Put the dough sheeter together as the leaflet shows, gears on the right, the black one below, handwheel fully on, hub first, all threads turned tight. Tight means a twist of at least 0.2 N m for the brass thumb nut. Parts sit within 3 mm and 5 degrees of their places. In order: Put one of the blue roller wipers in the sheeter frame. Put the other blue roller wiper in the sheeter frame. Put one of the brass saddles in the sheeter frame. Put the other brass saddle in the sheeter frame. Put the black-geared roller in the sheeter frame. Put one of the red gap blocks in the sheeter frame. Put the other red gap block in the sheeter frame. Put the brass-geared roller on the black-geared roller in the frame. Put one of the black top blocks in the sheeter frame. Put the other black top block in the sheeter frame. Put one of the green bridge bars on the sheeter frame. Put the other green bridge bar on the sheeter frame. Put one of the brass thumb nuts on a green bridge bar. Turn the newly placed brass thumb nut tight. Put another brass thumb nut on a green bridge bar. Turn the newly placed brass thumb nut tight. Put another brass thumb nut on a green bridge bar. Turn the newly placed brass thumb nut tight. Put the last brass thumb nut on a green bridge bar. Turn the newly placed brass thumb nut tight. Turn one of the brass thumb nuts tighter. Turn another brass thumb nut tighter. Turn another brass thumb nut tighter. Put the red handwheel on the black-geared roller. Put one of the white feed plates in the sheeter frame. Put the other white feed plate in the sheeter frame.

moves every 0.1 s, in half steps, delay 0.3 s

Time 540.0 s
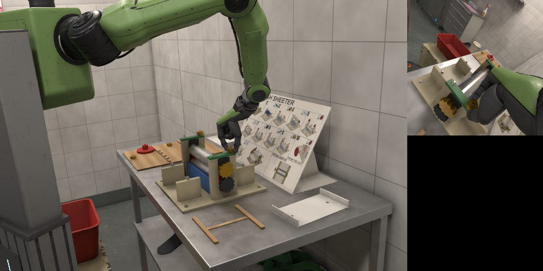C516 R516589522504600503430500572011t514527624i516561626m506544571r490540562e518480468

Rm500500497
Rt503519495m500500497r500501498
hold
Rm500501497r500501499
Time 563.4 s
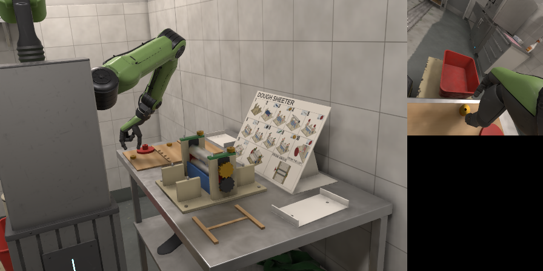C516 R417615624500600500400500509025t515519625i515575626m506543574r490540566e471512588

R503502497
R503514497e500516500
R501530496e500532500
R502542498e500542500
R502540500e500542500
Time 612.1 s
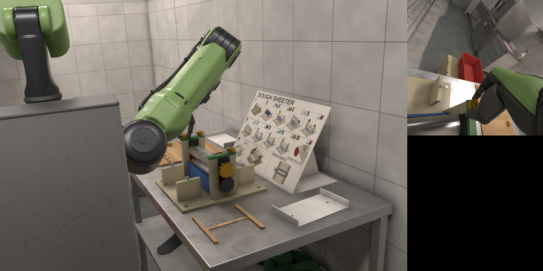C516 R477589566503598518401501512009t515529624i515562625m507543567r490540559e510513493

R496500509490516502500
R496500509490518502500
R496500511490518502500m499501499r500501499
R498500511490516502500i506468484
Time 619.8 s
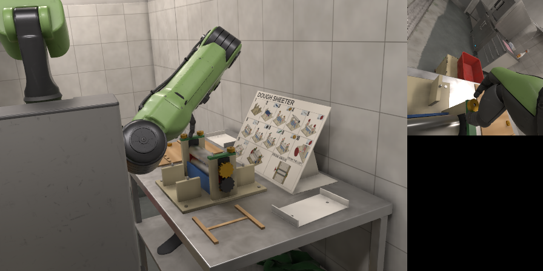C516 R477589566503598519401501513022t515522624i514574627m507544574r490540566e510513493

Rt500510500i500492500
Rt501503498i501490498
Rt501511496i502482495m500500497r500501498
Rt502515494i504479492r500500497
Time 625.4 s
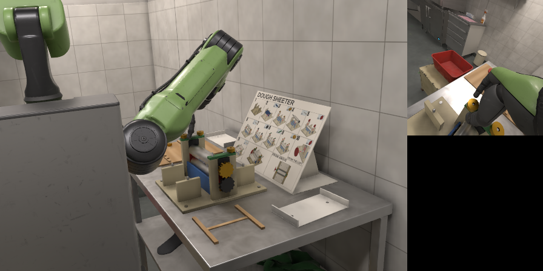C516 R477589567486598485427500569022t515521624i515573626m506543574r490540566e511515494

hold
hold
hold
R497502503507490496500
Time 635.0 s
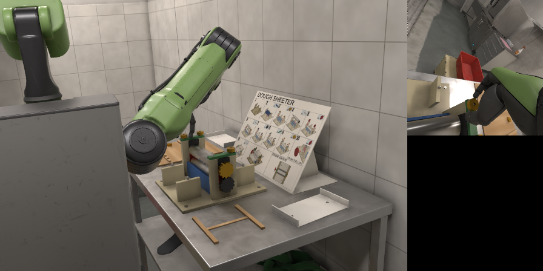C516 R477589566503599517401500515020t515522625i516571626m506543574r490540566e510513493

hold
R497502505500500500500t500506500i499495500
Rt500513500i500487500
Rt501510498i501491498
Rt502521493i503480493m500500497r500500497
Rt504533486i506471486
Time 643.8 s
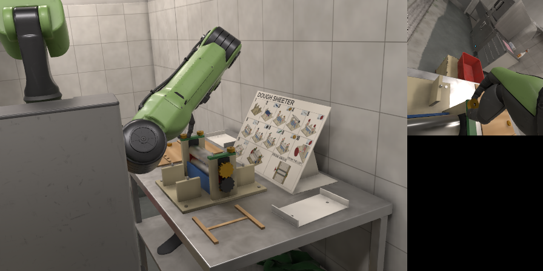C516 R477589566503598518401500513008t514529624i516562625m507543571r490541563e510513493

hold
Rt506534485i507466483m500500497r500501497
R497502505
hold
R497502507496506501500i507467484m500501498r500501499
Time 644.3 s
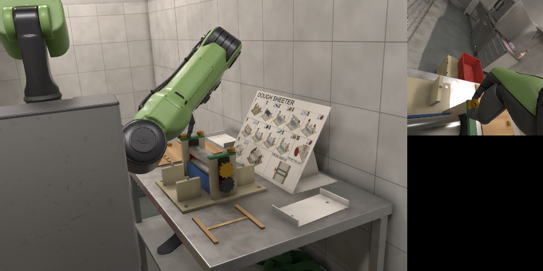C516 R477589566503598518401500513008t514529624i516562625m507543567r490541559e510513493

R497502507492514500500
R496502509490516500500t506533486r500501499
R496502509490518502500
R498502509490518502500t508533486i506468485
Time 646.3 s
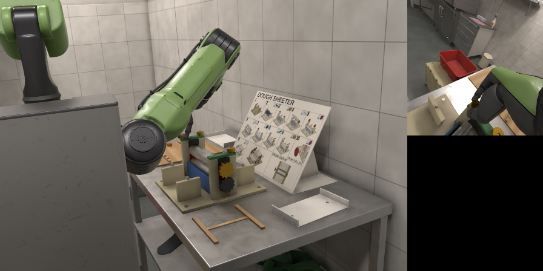C516 R476589566491599488421500561008t515529624i516560625m507544563r490543556e510514494

Rt498520491
Rt496519492i504479490
R507500515
R502504508500500500500t495518493
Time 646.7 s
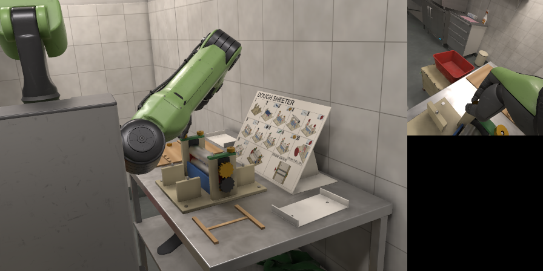C516 R476589566486598485427500568000t522536623i516557625m507544563r490543556e511515494

hold
Rt496520492i503479491
hold
Rt497517494i503482493
R509502514t499507498i502493497
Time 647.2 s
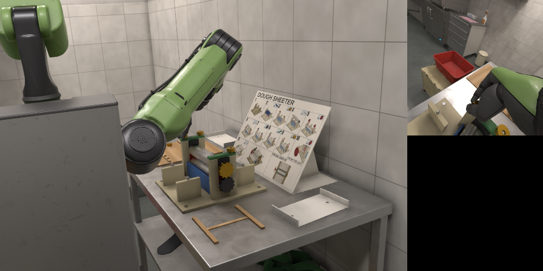C516 R475589565486598484427500568000t520536622i517555624m507544563r490543556e511515494

R512500518502502500500t501500500i499502500
Rt500497500i496507501
Rt500495500i497506500
Rt500495500i499506500
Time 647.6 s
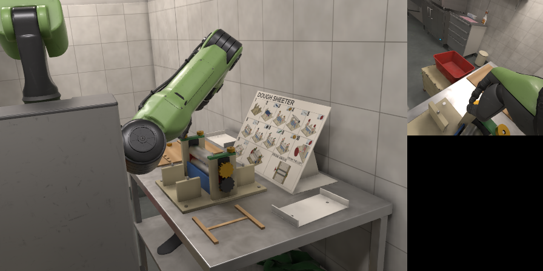C516 R476589565486598484427501568000t520537622i521551623m507544563r490543556e511515494

Rt495490501i498511500m500499504r500499504
R504500509t492489501i498511500m500499507r500498506
Rt490490501i497510501m499499507r500498507
Rt495496501i499503501m499500506r500499505
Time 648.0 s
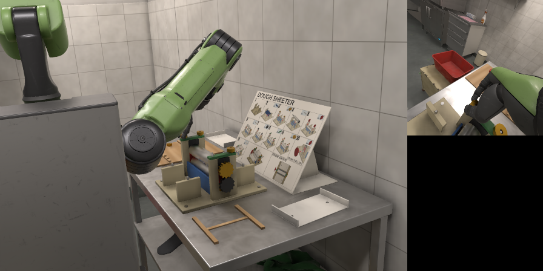C516 R476589566486598485427500569007t523531623i517561625m507544563r490543556e511515494

Rt499500500m500500504r500500504
R497502503t501502500m500500502
Rt501502500m500501502
hold
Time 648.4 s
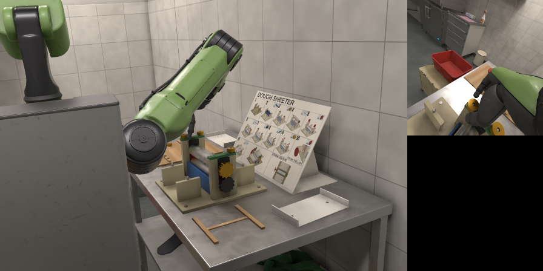C516 R477589567486598485428500569023t514520624i515573626m506543571r490540563e511515494

hold
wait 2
R497502503507488496500
R498502500512476491500
R498502500514472491500
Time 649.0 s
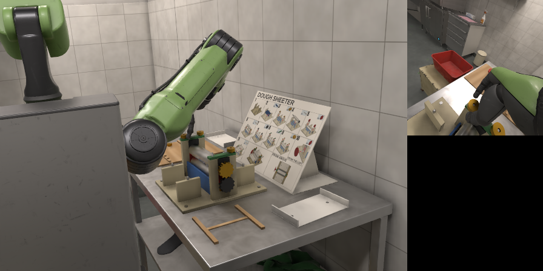C516 R477589567486598485427500569021t515522624i515572626m506544574r490541566e511515494

R498504500515474493500
R498504500515474493500
R498502500514472491500
R497502503516472490500
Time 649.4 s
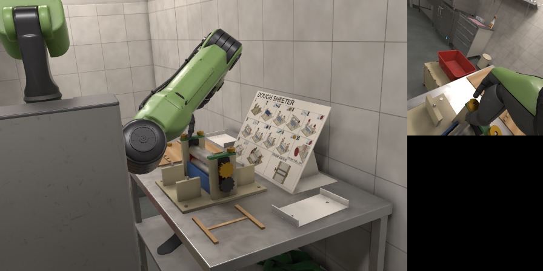C516 R477589567492599492418499558021t515522624i515572626m506544574r490541566e511514494

R497502503517474492500
R496502501515474493500
R498502502515472493500
R497500503515472493500
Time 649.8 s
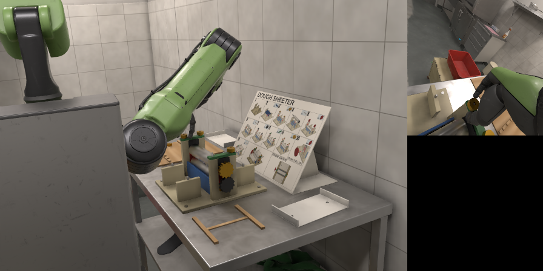C516 R477589567499600503408498539021t515522624i515572626m506544574r490541566e510513494

R495500503515474493500
R497502503509484496500
hold
hold
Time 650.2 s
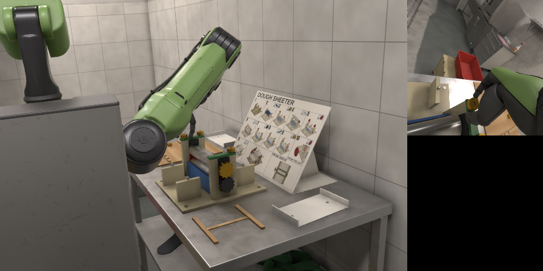C516 R477589567503599516401500517021t515522624i515572626m506544574r490541566e510513493

hold
hold
Rt500504500i500495500
Rt500512500i500487500
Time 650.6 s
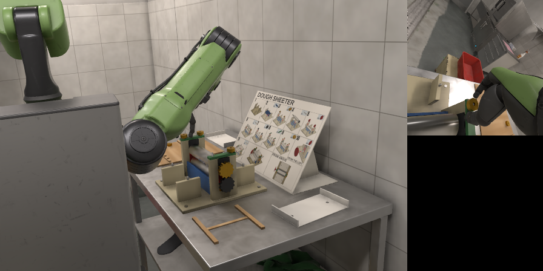C516 R477589567503598519401501512021t515522624i515572626m506544574r490541566e510513493

Rt500512500
Rt500504499i500495498
R497502505t502516494i503484493m500500498r500500498
Rt503528488i505473487m500500497r500500497
Rt504534485i506469485
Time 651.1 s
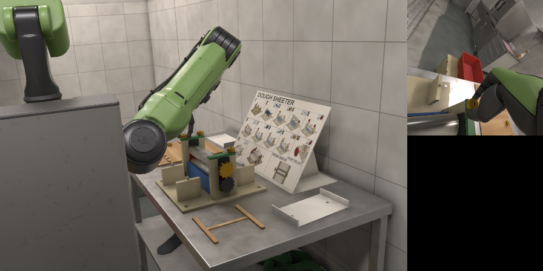C516 R477589567503598519401501512011t514528625i515564626m506544574r490541566e510513493

Rt504534485i505468485m500500497r500500497
Ri504468484m500500497r500500497
Rt505534485m500500497
Rm500500497r500500497
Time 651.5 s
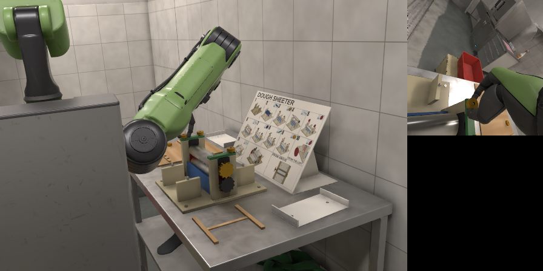C516 R477589567503598519401501513009t515530624i517562625m506544572r490541563e510513493

hold
Rm500500497r500501497
R497500505498504500500
R497500505494510501500t506534485m500500497
R495500505490516502500m500500497r500501499
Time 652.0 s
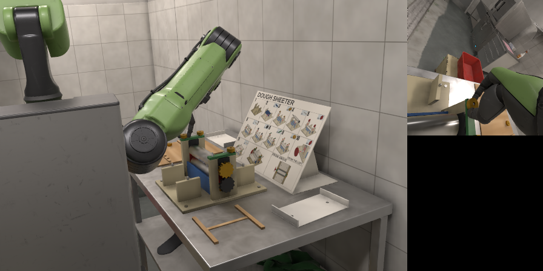C516 R477589567503598519401501512009t514530624i516562625m506544567r490541558e510513493

R495500505488518502500
R495500507490518502500
R495500507490516502500
R497500507490516502500t509535485i505469485m500501500
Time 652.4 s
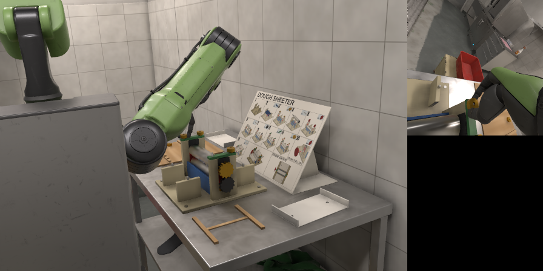C516 R477589567503599515402500519009t513530624i516562625m506544564r490542557e510513493

R497500507491518504500
R495500507491518504500
R497500507491518504500t512535484
R498500509491518504500
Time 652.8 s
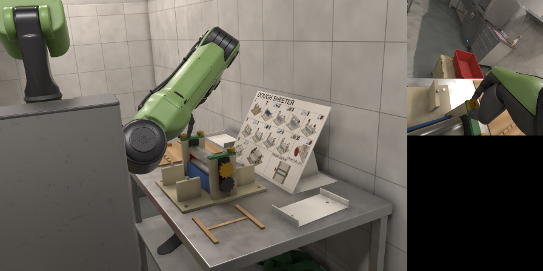C516 R477589567502600506405500533009t511530624i517562625m506545563r490543556e509513494

R498500509491516504500
R497500507491516504500t514535484
R497500503491516504500
R494500501491516506500
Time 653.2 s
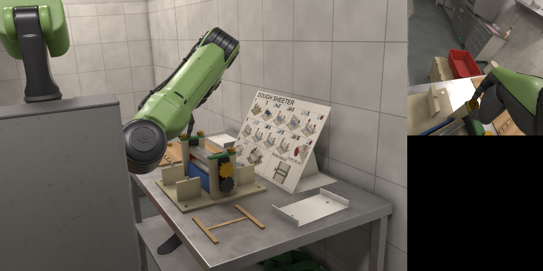C516 R477589567499600499411500545008t511530624i516562625m507545563r490543556e509513494

R494500501491516506500
R496500501491516506500
R494502501491516506500
R494500501491518506500t514533485i506471486
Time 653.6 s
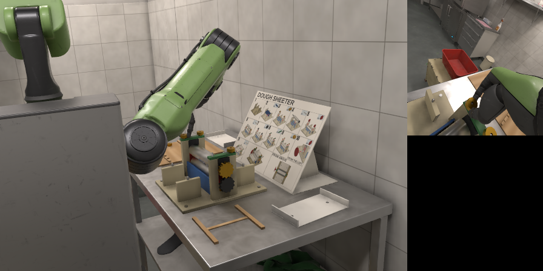C516 R478589568495600493417499555007t511531623i516561625m507545563r490543556e510514494

R496502501491518506500
R494502501493512506500t516533484
R494500499497506503500
hold
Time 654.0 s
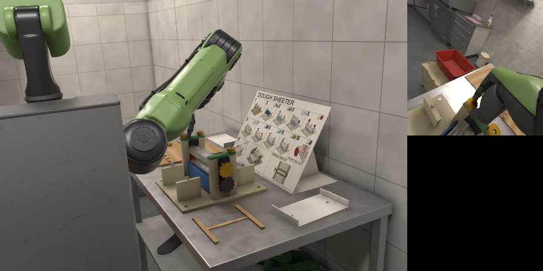C516 R478589568490599489423499564007t510532623i516561625m507545563r490543556e511514494

hold
R496500501500500500500
Rt517533484
hold
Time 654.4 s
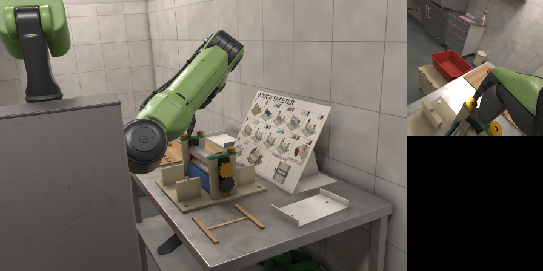C516 R478589568486598487427499568006t510532623i516561625m507545563r490543556e511515494

hold
Rt515528488i505475489
R492500500t507512497i502489497
R489500498t500499500i500501500
R489500498498500498500t500499500i500502500
Rt502498500i500503500
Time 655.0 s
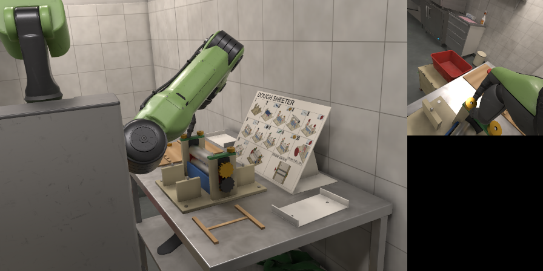C516 R478589568486598487427499568007t511532623i515562625m507545563r490543556e512515494

Rt503497500i500503500
Rt506493500i500507500m500498503r500499504
Rt507493501i500505500m500499506r500499505
Rt506495501i500504500m500500506r500499505
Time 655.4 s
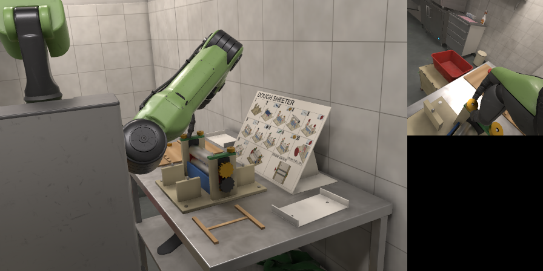C516 R477589567487598486427500568012t508528623i515565625m507545563r490543556e511515494

Rt502499501m500500506r500499505
Rm500500505r500499505
Rm500499504
Rm500500502
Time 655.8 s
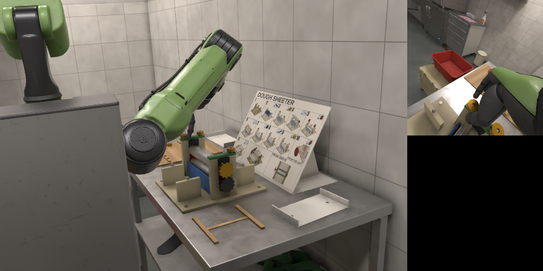C516 R477589567487598486427500568022t516521624i515571625m507544570r490541562e511515494

Rm500500502
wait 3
R498502502505490497500
R498502500513478493500
R496504499515474493500
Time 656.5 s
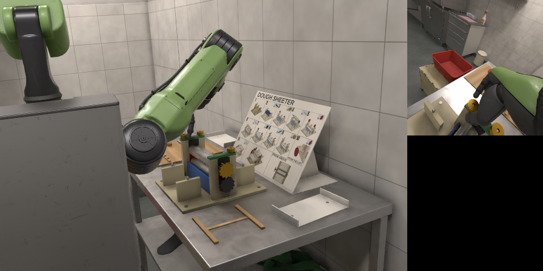C516 R477589567487598486427500568021t515522624i515571625m507543574r490540566e511515494

R496504499514472491500
R498502500514472491500
R498502500515474493500
R496502501515474493500
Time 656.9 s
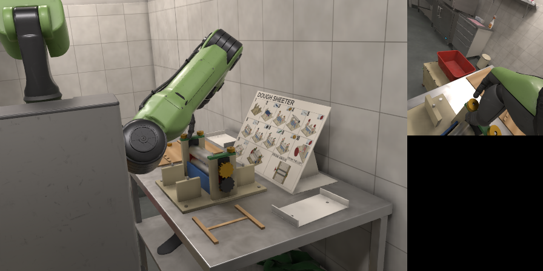C516 R477589567492599492419498558021t515522624i515571625m507543575r490540566e511514494

R496504501515474493500
R496502501515472493500
R496502501515472493500
R497502503515474493500
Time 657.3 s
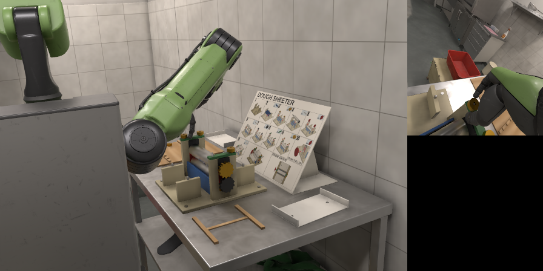C516 R477589566499600503408498540021t515522624i515571625m507543575r490540566e511514493

R497502503513476493500
R497502503507484496500
hold
hold
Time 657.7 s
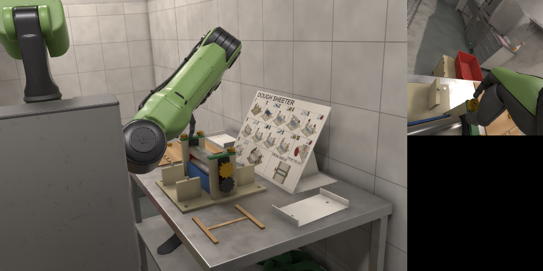C516 R477589566503599516402500518021t515522624i515571625m507543575r490540566e510513493

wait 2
Rt500509500i500493500
Rt500512500i500490501
Rt500512500i500489501
Rt500503499i500499499m500500499
